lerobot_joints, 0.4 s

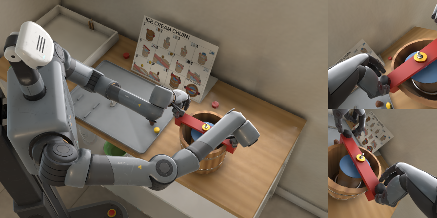R joints 66 25 -59 48 97 -56 -49, 703 -46 233, 0 1 -100, 32 95 1, 35, tips 17 21 124, 26 73 125, 6 72 124, -13 40 66. L joints 21 23 -44 107 -6 -105 87, 534 135 241, 0 0 -100, -74 -67 0, 35, tips 17 -21 123, 26 -72 124, 6 -72 125, -13 -40 66. Torso joints 845. Base. Camera 260 -834 1572, 13 59 -79, 97 -23 -2
{"right_j1.pos": 66.2, "right_j2.pos": 24.8, "right_j3.pos": -59.1, "right_j4.pos": 48.2, "right_j5.pos": 96.6, "right_j6.pos": -56.1, "right_j7.pos": -48.7, "right_grip.pos": 37, "right_thumb_x.pos": 16.5, "right_thumb_y.pos": 20.8, "right_thumb_z.pos": 123.5, "right_index_x.pos": 25.9, "right_index_y.pos": 72.5, "right_index_z.pos": 124.7, "right_middle_x.pos": 5.6, "right_middle_y.pos": 72.4, "right_middle_z.pos": 124.4, "right_ring_x.pos": -13.1, "right_ring_y.pos": 40.0, "right_ring_z.pos": 66.0, "left_j1.pos": 21.1, "left_j2.pos": 22.8, "left_j3.pos": -43.7, "left_j4.pos": 107.1, "left_j5.pos": -6.5, "left_j6.pos": -104.9, "left_j7.pos": 86.9, "left_grip.pos": 36, "left_thumb_x.pos": 16.8, "left_thumb_y.pos": -21.1, "left_thumb_z.pos": 123.1, "left_index_x.pos": 25.8, "left_index_y.pos": -72.0, "left_index_z.pos": 124.2, "left_middle_x.pos": 5.6, "left_middle_y.pos": -72.3, "left_middle_z.pos": 124.6, "left_ring_x.pos": -13.1, "left_ring_y.pos": -39.9, "left_ring_z.pos": 66.1, "t1.pos": 844.7, "forward.pos": 0.0, "left.pos": 0.0, "turn_left.pos": 0.0}

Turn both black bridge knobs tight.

{"right_j1.pos": 68.1, "right_j2.pos": 21.1, "right_j3.pos": -57.1, "right_j4.pos": 40.4, "right_j5.pos": 99.1, "right_j6.pos": -60.8, "right_j7.pos": -58.4, "right_grip.pos": 36, "right_thumb_x.pos": 16.7, "right_thumb_y.pos": 21.0, "right_thumb_z.pos": 123.5, "right_index_x.pos": 25.7, "right_index_y.pos": 72.3, "right_index_z.pos": 124.6, "right_middle_x.pos": 5.6, "right_middle_y.pos": 72.2, "right_middle_z.pos": 124.4, "right_ring_x.pos": -13.2, "right_ring_y.pos": 40.1, "right_ring_z.pos": 65.9, "left_j1.pos": 21.9, "left_j2.pos": 20.5, "left_j3.pos": -43.6, "left_j4.pos": 104.8, "left_j5.pos": -8.2, "left_j6.pos": -107.9, "left_j7.pos": 90.4, "left_grip.pos": 36, "left_thumb_x.pos": 16.7, "left_thumb_y.pos": -20.9, "left_thumb_z.pos": 123.1, "left_index_x.pos": 25.6, "left_index_y.pos": -71.8, "left_index_z.pos": 124.2, "left_middle_x.pos": 5.6, "left_middle_y.pos": -72.1, "left_middle_z.pos": 124.6, "left_ring_x.pos": -13.1, "left_ring_y.pos": -40.0, "left_ring_z.pos": 66.6, "t1.pos": 844.6, "forward.pos": -0.1, "left.pos": 0.0, "turn_left.pos": 0.0}
